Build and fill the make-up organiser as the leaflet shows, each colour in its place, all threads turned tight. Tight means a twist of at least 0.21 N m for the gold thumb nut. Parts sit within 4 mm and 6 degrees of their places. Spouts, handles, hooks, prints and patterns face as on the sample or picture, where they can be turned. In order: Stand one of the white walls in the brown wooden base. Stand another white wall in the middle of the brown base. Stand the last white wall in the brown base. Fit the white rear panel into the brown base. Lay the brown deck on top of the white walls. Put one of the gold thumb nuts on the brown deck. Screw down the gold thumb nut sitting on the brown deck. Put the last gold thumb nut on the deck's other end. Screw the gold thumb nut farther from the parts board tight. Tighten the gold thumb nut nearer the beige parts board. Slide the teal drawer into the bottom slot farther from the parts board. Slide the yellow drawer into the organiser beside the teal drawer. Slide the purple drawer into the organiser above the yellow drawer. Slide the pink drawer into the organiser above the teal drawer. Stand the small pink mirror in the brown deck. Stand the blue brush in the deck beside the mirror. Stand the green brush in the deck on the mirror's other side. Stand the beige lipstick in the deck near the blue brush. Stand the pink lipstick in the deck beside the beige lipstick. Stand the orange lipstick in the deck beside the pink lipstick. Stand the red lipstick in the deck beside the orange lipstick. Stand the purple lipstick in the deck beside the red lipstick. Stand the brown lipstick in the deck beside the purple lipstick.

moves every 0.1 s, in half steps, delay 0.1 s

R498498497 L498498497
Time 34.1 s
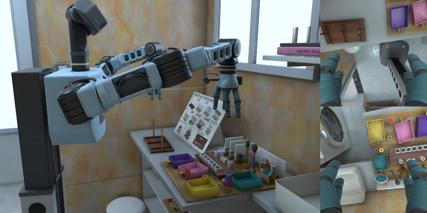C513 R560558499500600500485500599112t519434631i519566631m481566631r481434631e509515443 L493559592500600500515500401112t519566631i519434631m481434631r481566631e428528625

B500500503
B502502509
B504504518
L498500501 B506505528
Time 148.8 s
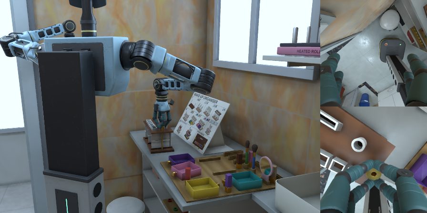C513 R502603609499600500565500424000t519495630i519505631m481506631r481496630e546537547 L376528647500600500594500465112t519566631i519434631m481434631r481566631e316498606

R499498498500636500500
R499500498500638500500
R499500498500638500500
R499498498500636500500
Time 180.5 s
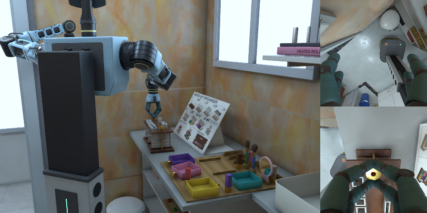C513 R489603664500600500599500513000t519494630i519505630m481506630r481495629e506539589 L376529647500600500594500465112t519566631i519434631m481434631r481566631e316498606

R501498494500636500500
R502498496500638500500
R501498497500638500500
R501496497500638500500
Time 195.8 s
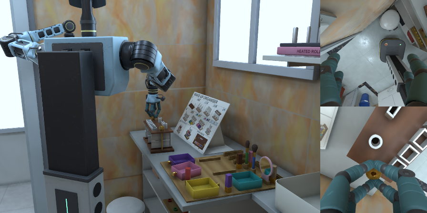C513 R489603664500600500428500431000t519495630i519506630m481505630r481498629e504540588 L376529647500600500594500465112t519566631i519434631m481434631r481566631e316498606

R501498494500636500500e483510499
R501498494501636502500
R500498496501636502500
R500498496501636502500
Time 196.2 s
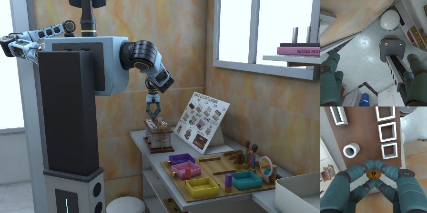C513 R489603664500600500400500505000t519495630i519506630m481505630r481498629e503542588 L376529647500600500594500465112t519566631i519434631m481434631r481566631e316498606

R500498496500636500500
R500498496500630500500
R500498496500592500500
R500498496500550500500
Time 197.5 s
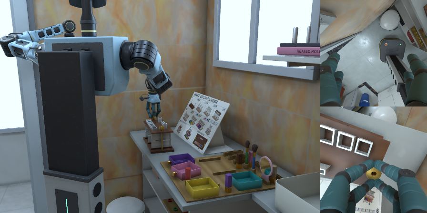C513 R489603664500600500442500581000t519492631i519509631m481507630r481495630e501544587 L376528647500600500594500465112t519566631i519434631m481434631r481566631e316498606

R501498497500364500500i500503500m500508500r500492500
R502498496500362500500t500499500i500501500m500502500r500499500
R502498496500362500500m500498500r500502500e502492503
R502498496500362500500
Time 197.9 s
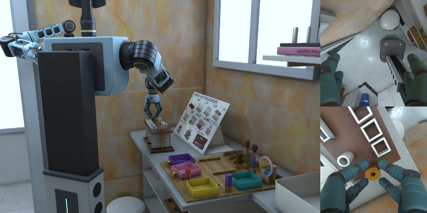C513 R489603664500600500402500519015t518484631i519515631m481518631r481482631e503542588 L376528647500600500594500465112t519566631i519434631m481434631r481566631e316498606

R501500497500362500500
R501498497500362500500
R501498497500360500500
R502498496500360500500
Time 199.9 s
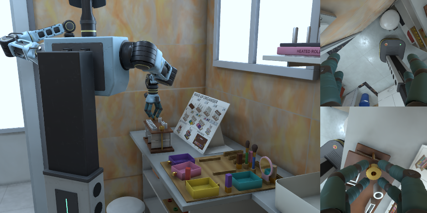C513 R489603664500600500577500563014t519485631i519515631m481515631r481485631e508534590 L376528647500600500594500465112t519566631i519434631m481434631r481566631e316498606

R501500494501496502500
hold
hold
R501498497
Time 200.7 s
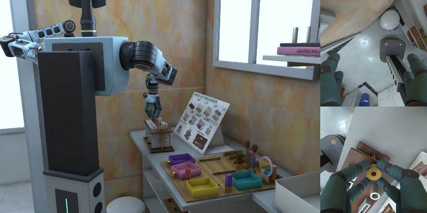C513 R489603664500600500573500568008t519488631i519512631m481512631r481488631e508534590 L376528647500600500594500465112t519566631i519434631m481434631r481566631e316498606

R502498496500548500500t500506500i500495500m500495500r500505500
R500498496500582500500i500495500m500495500r500505500
R501498497500612500500t500503499i500497499m500496499r500503499
R501500497500630500500t500509496i500488495m500488495r500511495e487512499
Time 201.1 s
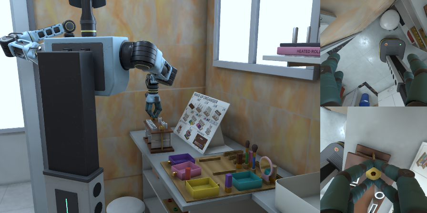C513 R489603664500600500588500547000t519493632i519508631m481508632r481493631e508535590 L376528647500600500594500465112t519566631i519434631m481434631r481566631e316498606

R502500496500636500500t500514493i500481490m500480489r500519490
R502500496500636500500t500516491i500477487m500477486r500522487
R501498497500636500500m500478487
R501498497500636500500t499515492r500519489
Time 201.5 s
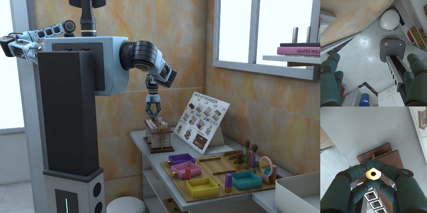C513 R489603664500600500596500472000t519495631i519506631m481504630r481497630e506536589 L376528647500600500594500465112t519566631i519434631m481434631r481566631e316498606

R501498497500636500500
R502498496500636500500
R502498496500636500500
R502498496500636500500
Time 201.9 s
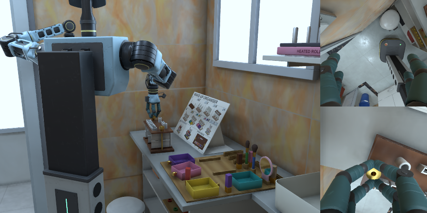C513 R489604664500600500547500412000t519495631i519506631m481504630r481497629e506538589 L376528647500600500594500465112t519566631i519434631m481434631r481566631e316498606

R502498496500638500500
R502498496500638500500e486510500
R502498496500636500500
R502498496500636500500
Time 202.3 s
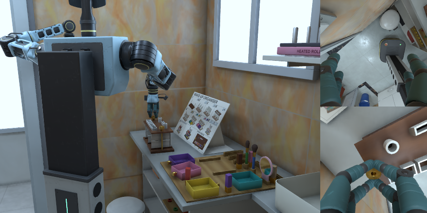C513 R489604664500600500469500405000t519495631i519506631m481504630r481497629e505539589 L376528647500600500594500465112t519566631i519434631m481434631r481566631e316498606

R501498497500636500500
R502498496500636500500
R501498494500636500500
R501498494500636500500
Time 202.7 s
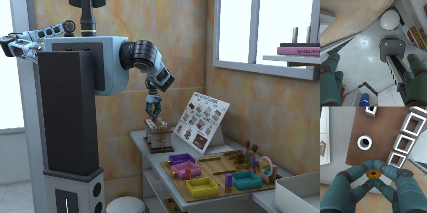C513 R489604664500600500410500456000t519495631i519506631m481504630r481498629e503541588 L376528647500600500594500465112t519566631i519434631m481434631r481566631e316498606

R501498494500636500500
R500498496501636502500
R500498496501636502500e483512499
R500498496501638502500
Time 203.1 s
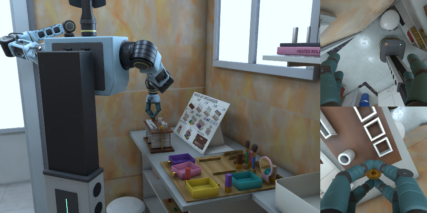C513 R489604664500600500406500534000t519495631i519506631m481504630r481498629e502542588 L376529647500600500594500465112t519566631i519434631m481434631r481566631e316498606

R500498496500614500500
R500498496500570500500
hold
hold
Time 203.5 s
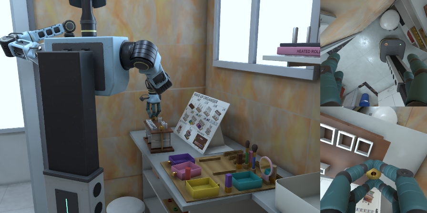C513 R489604664500600500448500585000t519495631i519506631m481504630r481498629e500544587 L376528647500600500594500465112t519566631i519434631m481434631r481566631e316498606

hold
hold
R500498496500494500500t499513493i500481489m500482489r500515491
R500498496500482500500t499504497i500492495m500493495r500504497
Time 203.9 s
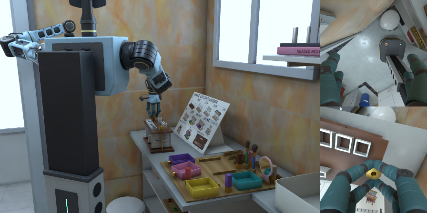C513 R489604664500600500451500587000t519495631i519506631m481504630r481498629e500544587 L376528647500600500594500465112t519566631i519434631m481434631r481566631e316498606

R500498496500444500500t499493500i500505499m500506500r500492501
R500498496500404500500t500490500i500509500m500511501r500487502
R500496496500374500500t500491501m500513502r500487502
R500498496500362500500t500493501i500507501m500511502r500489502
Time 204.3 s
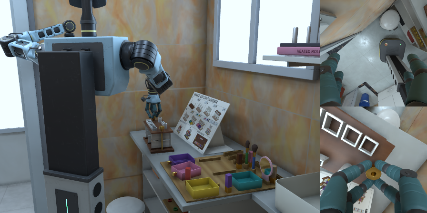C513 R489604664500600500423500564007t519488631i519511630m481510630r481490630e501543588 L376529647500600500594500465112t519566631i519434631m481434631r481566631e316498606

R502498496500360500500t500498501i500503501m500506501r500496501
R503498498500360500500i500501500m500501500
R503498498500360500500t500501500m500498500r500501500
R502498496501360502500
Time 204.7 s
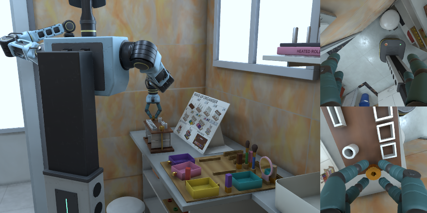C513 R489604664500600500401500488015t519484632i519515631m481517631r481483632e503541588 L376528647500600500594500465112t519566631i519434631m481434631r481566631e316498606

R501498494501360502500
R501500494500360500500e501494502
R501500497502360499500
R501498497502360499500
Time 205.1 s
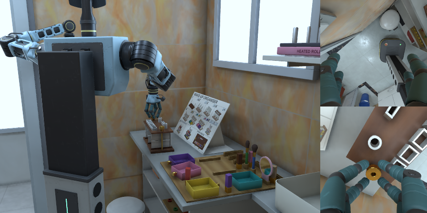C513 R489604663500600500442500419014t519485631i519515631m481515631r481484632e505540588 L376528647500600500594500465112t519566631i519434631m481434631r481566631e316498606

R501498497500362500500
R502498496500362500500
R502498496500360500500
R502498496500360500500
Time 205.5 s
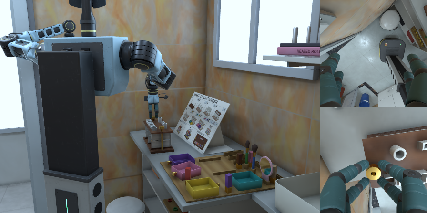C513 R489604664500600500520500402014t519485631i519515631m481515631r481484632e505538589 L376528647500600500594500465112t519566631i519434631m481434631r481566631e316498606

R501498497500360500500
R501498497500360500500
R502498496501360502500
R502498496501368502500
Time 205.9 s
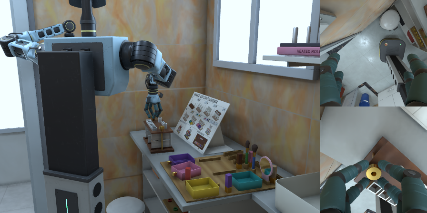C513 R489604664500600500586500448014t519485631i519515631m481515631r481484632e506536590 L376528647500600500594500465112t519566631i519434631m481434631r481566631e316498606

R502498496501406502500
hold
hold
R500498496500496500500
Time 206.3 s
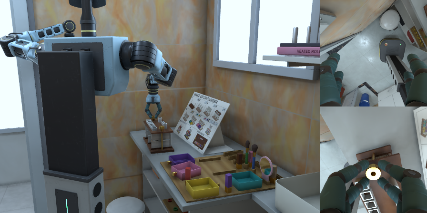C513 R489604664500600500600501497014t519485631i519515631m481515631r481484632e507535590 L376528647500600500594500465112t519566631i519434631m481434631r481566631e316498606

hold
hold
R501500497500504500500t500506500i500495501m500494500r500506500
R500500496500510500500i500495501
R500500496500518500500t500506500i500495500m500494500r500506500
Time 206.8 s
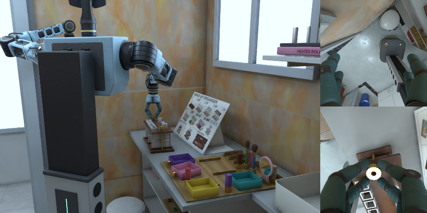C513 R489604664500600500600500497012t519486631i519515631m481514631r481485632e507535590 L376528647500600500594500465112t519566631i519434631m481434631r481566631e316498606

R500498496500532500500t500506500i500494500m500494500r500506500e493506500
R502498496500566500500t500505500i500493500m500494500r500506500
R502498496500600500500t500502499i500498499m500498499r500502499
R502500496500624500500t500507497i500490496m500490496r500510496
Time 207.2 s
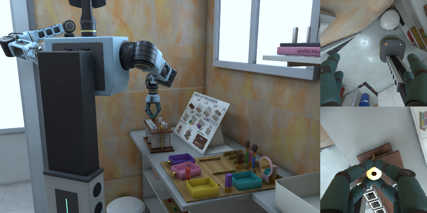C513 R489604664500600500598500479000t519493632i519509632m481508632r481492632e507536590 L376529647500600500594500465112t519566631i519434631m481434631r481566631e316498606

R500500496500634500500t500513494i500483491m500482491r500518491
R500498496500638500500t500517492i500477487m500476487r500523487
R500498496500638500500m500477486
R501498494500638500500e489512498
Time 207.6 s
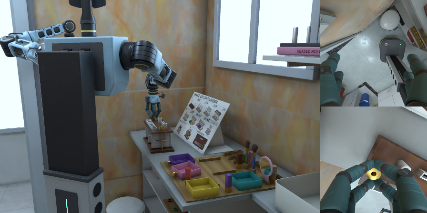C513 R489604664499600500557500418000t519495631i519506631m481506631r481495631e506537589 L376528647500600500594500465112t519566631i519434631m481434631r481566631e316498606

R501498494500638500500m500479488
R502498496500638500500
R501498494500638500500
R501498494500638500500
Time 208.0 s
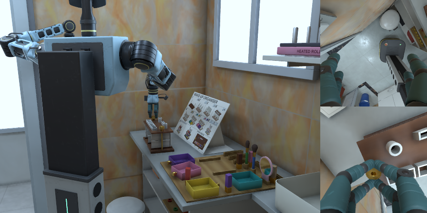C513 R489604664500600500479500402000t519496631i519506631m481504631r481498630e505539589 L376529647500600500594500465112t519566631i519434631m481434631r481566631e316498606

R501498494500638500500
R500498496500638500500
R500498496500638500500m500479487
R501498494500638500500
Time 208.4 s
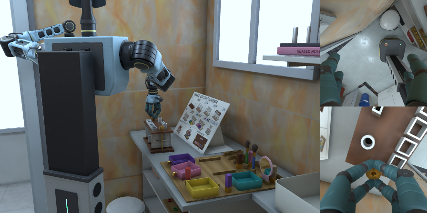C513 R489604664500600500415500448000t519496631i519506631m481504631r481498630e504541588 L376529647500600500594500465112t519566631i519434631m481434631r481566631e316498606

R501498494500638500500e483512499
R500498496500636500500
R500498496501630502500
R500498496501592502500
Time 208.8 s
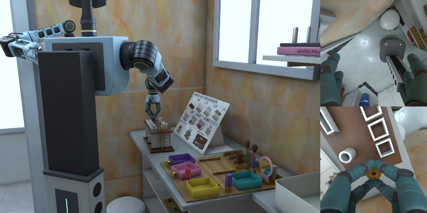C513 R489604664500600500403500526000t519496631i519506631m481504631r481498629e502542588 L376529647500600500594500465112t519566631i519434631m481434631r481566631e316498606

R500498496500550500500
hold
R500498496500504500500
hold
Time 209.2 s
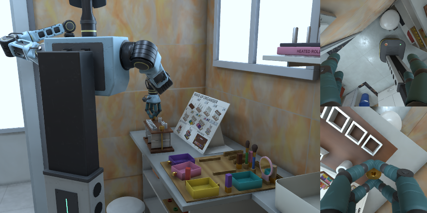C513 R489604664500600500422500562000t519496631i519506631m481504631r481498629e501543588 L376528647500600500594500465112t519566631i519434631m481434631r481566631e316498606

hold
Rt499511493i500481489m500483489r500515491
Rt499498498i500496496m500498496r500500498
Rt499484500i500513500m500515500r500483501
Rt499479501i500520500m500522501r500476502
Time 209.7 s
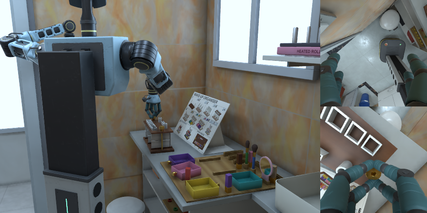C513 R489604664500600500422500563000t519493630i519506630m481504629r481497629e501543588 L376529647500600500594500465112t519566631i519434631m481434631r481566631e316498606

Rt500481501i500521501m500524502r500475502
Rt500491501i500513501m500514501r500485501
Rt500497500i500505500m500505500r500495500
Ri500501500
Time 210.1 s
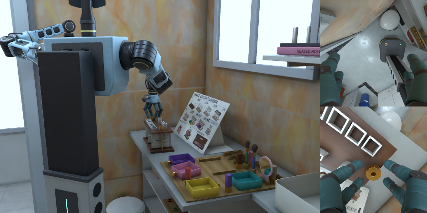C513 R489604664500600500422500562037t519474631i519526631m481526631r481473631e501543588 L376528647500600500594500465112t519566631i519434631m481434631r481566631e316498606

R501496497500480500500r500501500
R500490496500444500500
R501486494500412500500t500501500
R502486496500392500500
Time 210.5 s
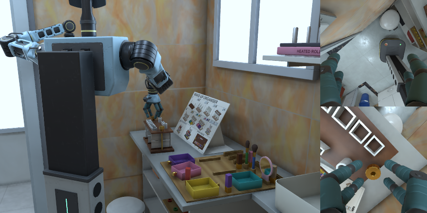C513 R489603664500600500412500547037t519473631i519526631m481526631r481473631e501543588 L376529647500600500594500465112t519566631i519434631m481434631r481566631e316498606

R502490496500388500500
R502494496500386500500
R501498497500386500500
R501498497500386500500
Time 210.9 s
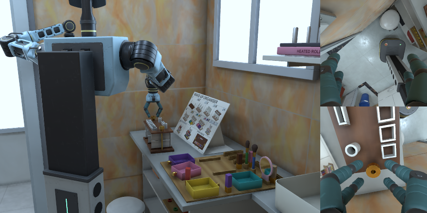C513 R489602663500600500401500483036t519474631i519526631m481526631r481474631e504541588 L376528647500600500594500465112t519566631i519434631m481434631r481566631e316498606

R502498496500386500500
R502498496501386502500
R502498496501386502500
R501498497500386500500
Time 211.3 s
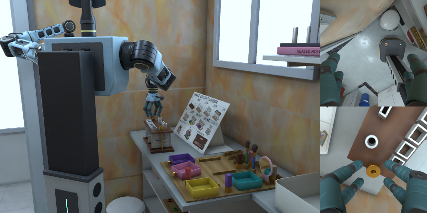C513 R489602664500600500433500425036t519474631i519526631m481526631r481474631e505539589 L376528647500600500594500465112t519566631i519434631m481434631r481566631e316498606

R501498497502386499500e499496503
R501498497502386499500
R497498495501386502500
R492498491499386506500
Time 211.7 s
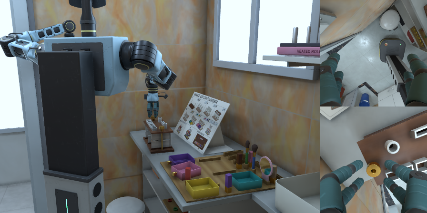C513 R489602664500600500495500400036t519474631i519526631m481526631r481474631e506538589 L376529647500600500594500465112t519566631i519434631m481434631r481566631e316498606

R489500486496386509500
R487502480496386512500
R489508479495406510500
R492512484495442508500
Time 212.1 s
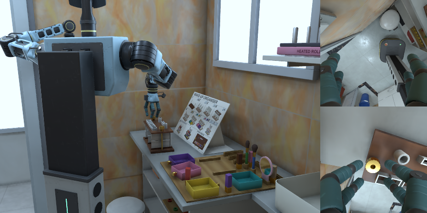C513 R487602662496600497558500418036t519474631i519526631m481526631r481474631e507537589 L376528647500600500594500465112t519566631i519434631m481434631r481566631e316498606

R495512489496474505500
hold
hold
hold
